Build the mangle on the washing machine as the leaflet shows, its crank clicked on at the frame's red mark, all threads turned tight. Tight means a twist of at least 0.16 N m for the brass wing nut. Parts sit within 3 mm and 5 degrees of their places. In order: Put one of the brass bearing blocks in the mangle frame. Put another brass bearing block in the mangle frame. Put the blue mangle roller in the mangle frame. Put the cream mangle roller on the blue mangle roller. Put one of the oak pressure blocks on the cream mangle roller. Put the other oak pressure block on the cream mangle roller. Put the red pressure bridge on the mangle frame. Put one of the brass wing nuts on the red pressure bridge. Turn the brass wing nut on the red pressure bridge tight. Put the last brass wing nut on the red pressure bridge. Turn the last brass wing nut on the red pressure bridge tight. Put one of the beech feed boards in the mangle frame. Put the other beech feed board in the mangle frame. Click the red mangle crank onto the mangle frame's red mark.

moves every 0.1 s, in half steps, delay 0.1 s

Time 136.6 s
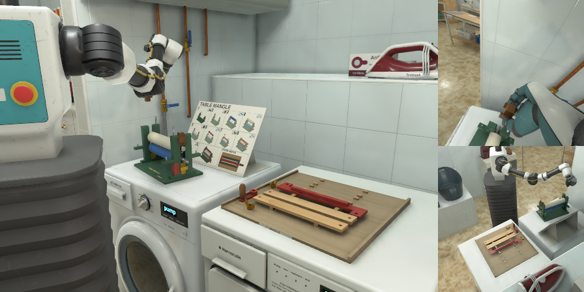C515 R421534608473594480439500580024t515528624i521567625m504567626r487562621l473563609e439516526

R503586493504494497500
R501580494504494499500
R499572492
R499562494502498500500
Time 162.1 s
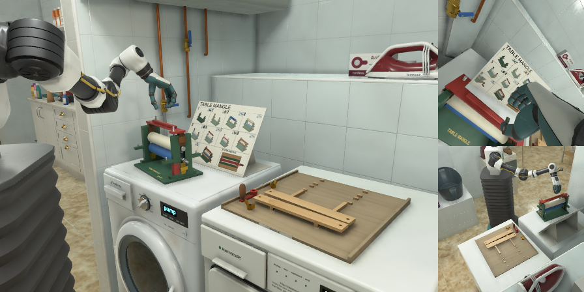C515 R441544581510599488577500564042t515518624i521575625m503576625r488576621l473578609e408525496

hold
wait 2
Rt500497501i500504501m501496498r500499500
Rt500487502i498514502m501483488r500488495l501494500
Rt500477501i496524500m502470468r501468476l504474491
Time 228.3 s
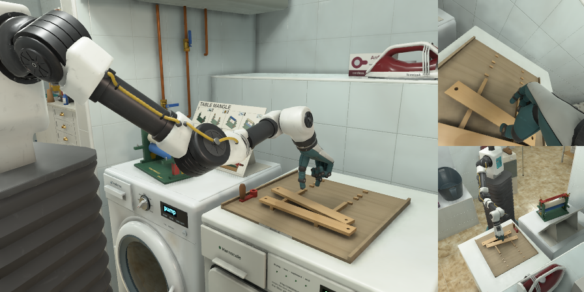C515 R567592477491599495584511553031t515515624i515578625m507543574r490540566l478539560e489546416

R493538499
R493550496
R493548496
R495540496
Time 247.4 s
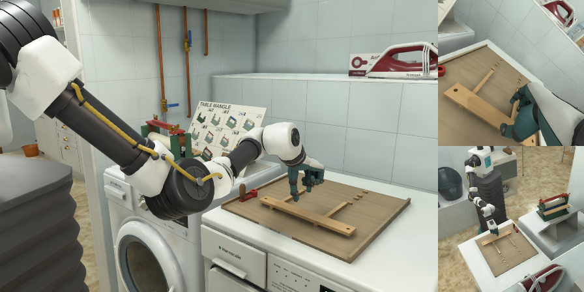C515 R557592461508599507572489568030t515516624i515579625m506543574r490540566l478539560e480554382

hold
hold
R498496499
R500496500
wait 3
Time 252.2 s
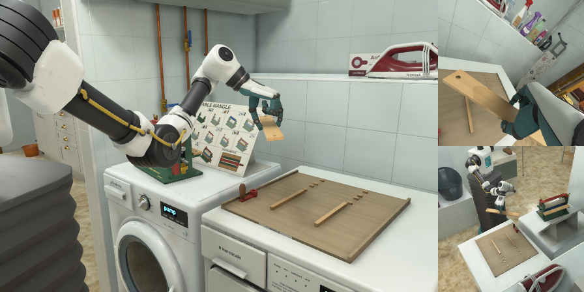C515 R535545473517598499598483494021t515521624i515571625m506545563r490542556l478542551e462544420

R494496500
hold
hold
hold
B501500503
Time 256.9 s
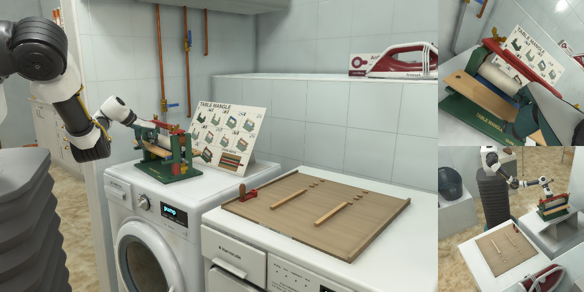C515 R428583570514599510579483559021t515521624i515571625m506545563r490542556l478542551e407555471

R499496496
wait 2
R500498498500500498500
R500502498
R498504498
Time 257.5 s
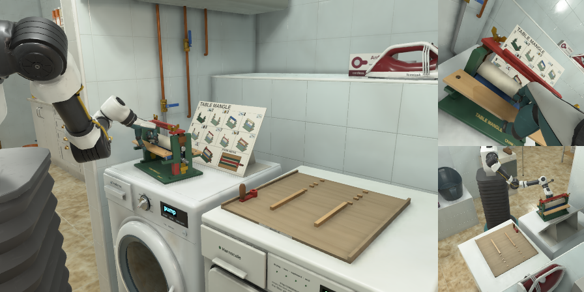C515 R428584570515598510579482559021t515521624i515571625m506545563r490542556l478542551e407555471

R497502496500502500500
R497502496
R499502496500500500500
R500504498
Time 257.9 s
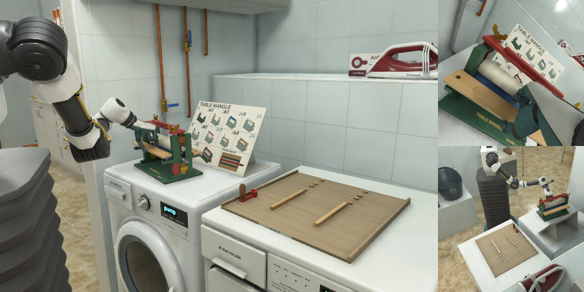C515 R428585570515598510579482559021t515521624i515571625m506545563r490542556l478542551e407555471

R500504498
R498506498
R497506496
hold
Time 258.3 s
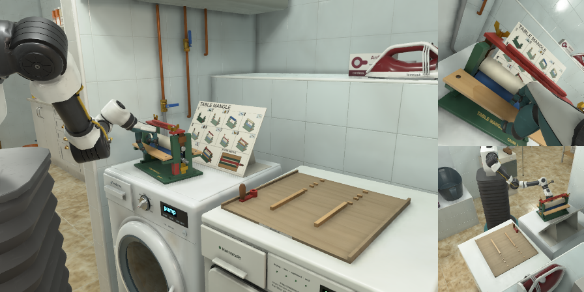C515 R428587570515598510579483559021t515521624i515571625m506545563r490542556l478542551e407555470

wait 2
R500496498t501511498i501490498r500501500
Rt500502500i500498500r500501500
Rt500498500i500502500r500499500
R497496496t500496500i500504500r500499500
Rt500494500i500506500m500500502r500499501l500499501
Rm500499506r500499502
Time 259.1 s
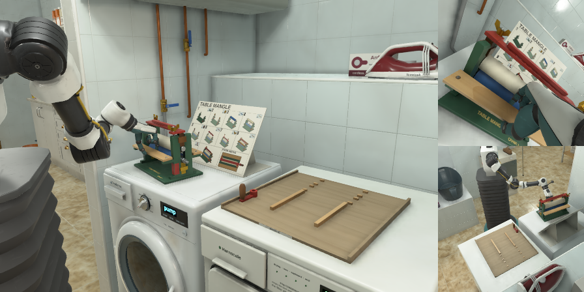C515 R428588570515598510579482559025t515519625i515574626m506545563r490542556l478542551e407555470

Rt500498500m500500506r500499506l501498505
Rm500500506r500499504l501499504
R497484496m500500505l501499506
R495456495m500499504r499501504
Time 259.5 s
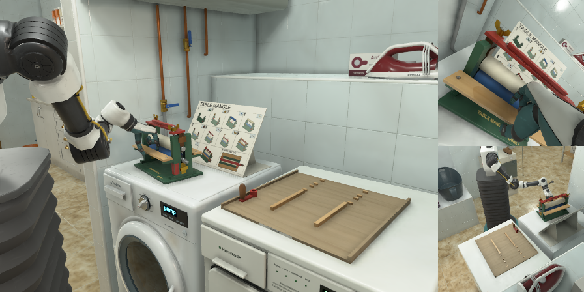C515 R428588569515598510579483559031t515515625i515578626m506544570r490540561l479540555e407555470

R490426491m500500503r500500504l500499503
R488404490r500501503
R488394490r500500502l500500501
R490390489
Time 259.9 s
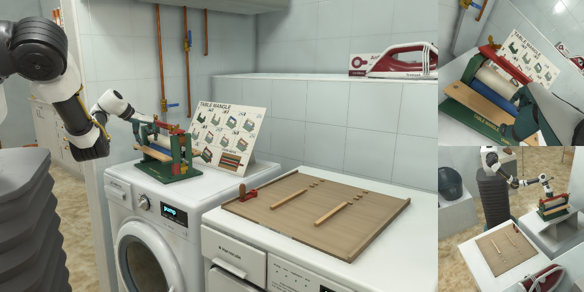C515 R426575568514598510579482559031t515515625i515578626m506544574r490540565l479539559e406554472

R490390489
R488390492
R490406491
R495448493
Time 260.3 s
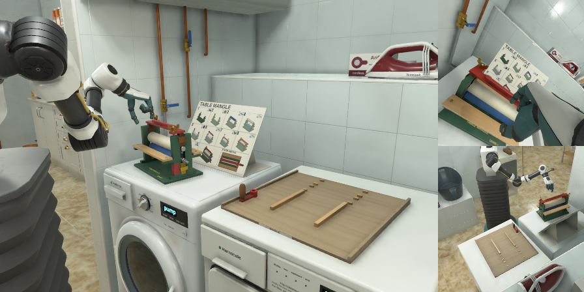C515 R424551567514598510579482559031t515515625i515578626m506544574r490540566l479539560e404547478

hold
hold
hold
hold
hold
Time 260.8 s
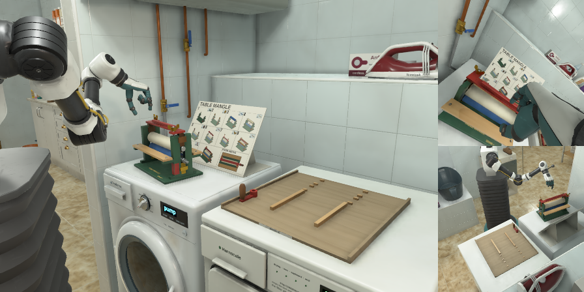C515 R424545566515598510579483559031t515515625i515578626m506544574r490540566l479539560e403545480

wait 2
Ri500501500
Rt500495501i501506501m500500508
Rt500486501i504516501m499508529
Rt500478499i505521499m499536546
Rt500479498i506518498m501559539
Ri502510498m501545520
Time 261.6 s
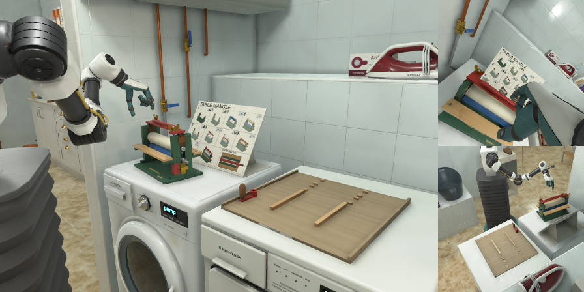C515 R424545566514598510579483559048t515505626i517590627m505547596r490540566l479539560e403545480

Ri504505499m501526503
Rm500511499
hold
hold
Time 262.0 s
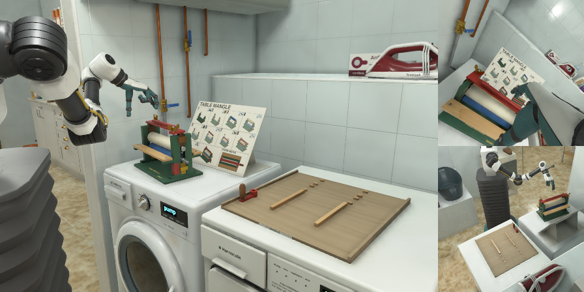C515 R424545566515598510579483559096t515488623i523606624m506603626r490540566l479539560e403545480

hold
B500500499
B502500492
B505500482
B508501471
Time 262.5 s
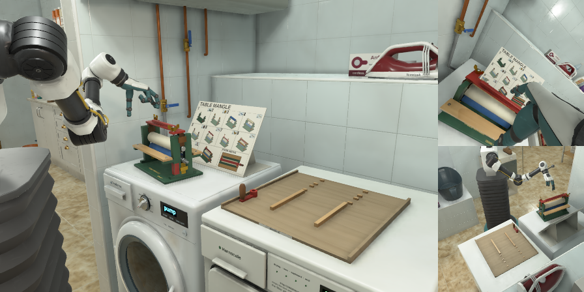C515 R424545566515598510579483559096t515488623i524606624m506606625r490540566l479539560e403545480

B510501461
B512501452
B515501444
B517501437
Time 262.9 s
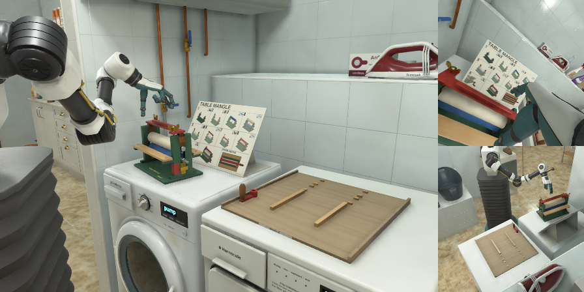C515 R442545563516598508585483549096t515488623i524606624m506606625r490540566l479539560e411545479

B518501431
B519501426
B520501423
B521501420
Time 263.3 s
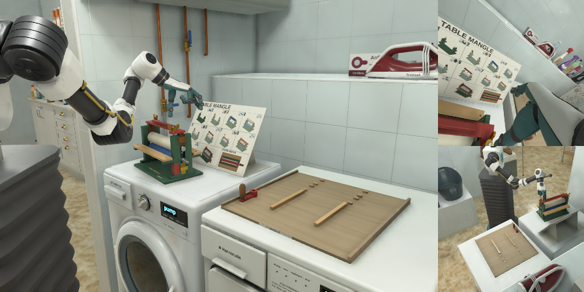C515 R471545552517598505594483530096t515488623i524606624m506606625r490540566l479539560e424545476

B521501421
B521501421
B519501426
B518501430
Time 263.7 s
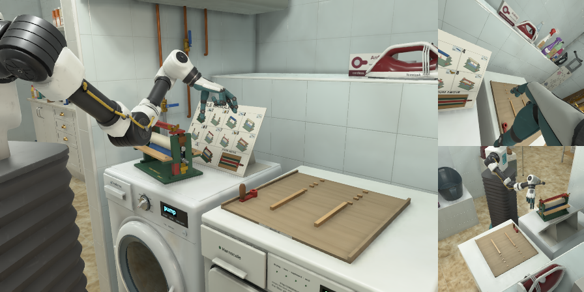C515 R502545531517598500598483507096t515488623i524606624m506606625r490540566l479539560e438545469

B517501434
B516501440
B513501449
B511501457
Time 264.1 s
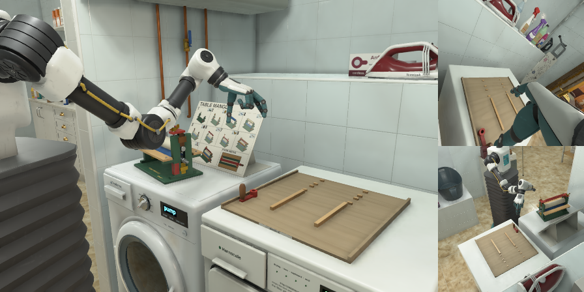C515 R523545508517598497598483487096t515488623i524606624m506606625r490540566l479539560e448545461

R496496499 B509501467
B506501477
B503500488
hold
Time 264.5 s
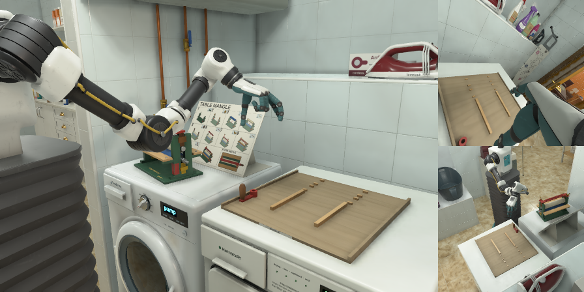C515 R533546495517598495596483477096t515488623i524606624m506606625r490540566l479539560e452545456

hold
hold
hold
hold
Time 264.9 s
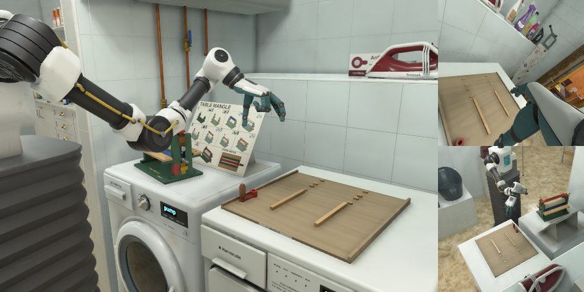C515 R533545494517598495596483476096t515488623i524606624m506606625r490540566l479539560e453545456

R493534508501502503500t500516501i500488501m500488500
R487570515503506506500
R485586519504508509500t500514500i500488500m500488500
R485584519504508509500t500512500i500490500m500488500
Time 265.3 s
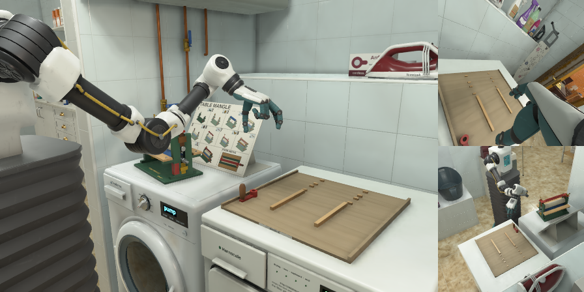C515 R532551496515599495596484475086t515497624i524598626m506599625r490540566l479539560e451547455

R486584517502506508500t500515500i500488500m500488500
R486584517504506509500t500515500i500489500m500488500
R485584519505506507500i500489500m500488500
R485584519505506507500t500502500i500493500m500489500
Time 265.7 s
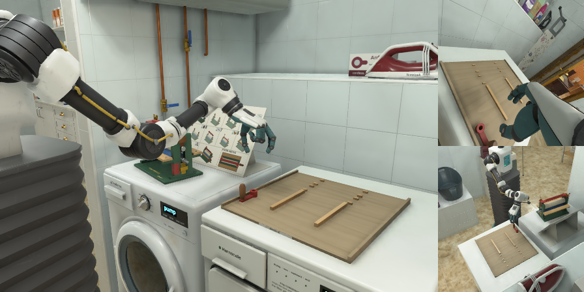C515 R529572500507600497595492469050t515517624i524581626m506582625r490540566l479539560e448550455

R487582518504508509500t500501500i500494500m500495500
R488576516502506508500t500498500i500499500m501500500
R490546510502504504500t500509499i499494499m500497499r500500499l500500499
Rt500502500i500498500m500498500r500499500l501500500
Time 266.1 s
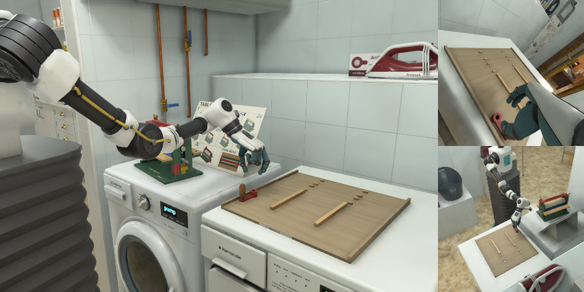C515 R527591504501600499593499464038t515520624i524573626m506573625r490540566l479539560e446550456

Rt500508499i499494499m500495499r500500499l500500499
Rt500498500i500501500m500500501r500500501l500500501
R498496499
hold
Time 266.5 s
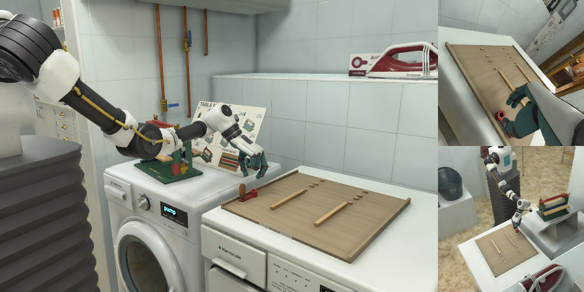C515 R526593505500600500593500463028t515526624i523569625m506569625r490540565l478539559e446550456

R500510496m500501500
R503534488
R502550485
R502550489500498500500
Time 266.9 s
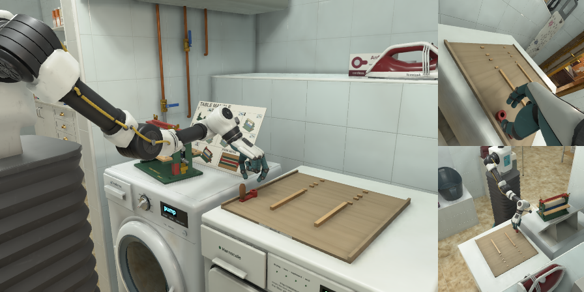C515 R526595504500600500593500463033t515523624i523571625m506571626r490540566l478539560e446550456

R499540495
R497524498
R500510500
R504500498
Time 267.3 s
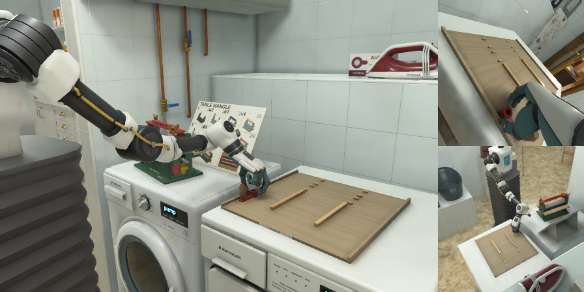C515 R527606502500600500593500464034t515523624i523571625m506571626r490540566l478539560e446551455

R508500493
R514500492t501501501
R510500494498504499500
R501504498498512499500
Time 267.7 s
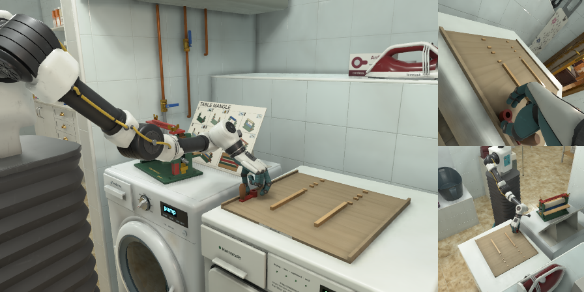C515 R529606502500600500593500464036t515520624i523571625m506571625r490540566l478539560e447550455

R494506499500516500500t501505500
R491510499500518500500
R491510499498516499500t502505499
Rt503504499
